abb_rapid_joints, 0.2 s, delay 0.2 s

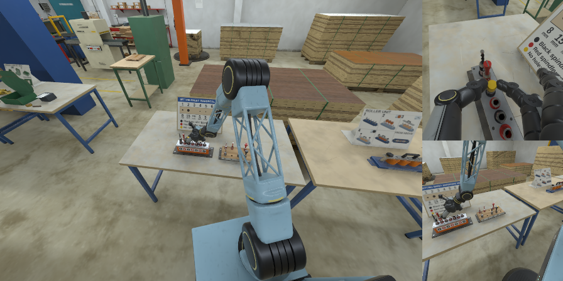R joints 1 43 7 111 -64 -29 115, 817 203 159, 54 54 -65, 73 -68 4, 14, tips 0 -21 175, 30 95 176, 0 16 177, -30 95 176. Torso joints 604. Camera 20 187 907, 69 -14 -71, -20 -98 0
MoveAbsJ [0.6,42.5,7.1,111.4,-63.9,-29.0,115.0], vmax, fine, tool0;
g_MoveTo 13.6;
Set_thumb [0.0,-20.7,174.6];
Set_index [30.3,95.0,176.4];
Set_middle [0.0,16.2,177.4];
Set_ring [-30.3,94.9,176.4];
Set_torso [603.5];

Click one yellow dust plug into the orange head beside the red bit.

MoveAbsJ [0.4,43.4,6.9,111.1,-63.1,-29.3,114.0], vmax, fine, tool0;
g_MoveTo 0.3;
Set_thumb [0.0,1.2,165.2];
Set_index [30.3,94.6,176.6];
Set_middle [0.0,-17.6,159.6];
Set_ring [-30.3,94.6,176.6];
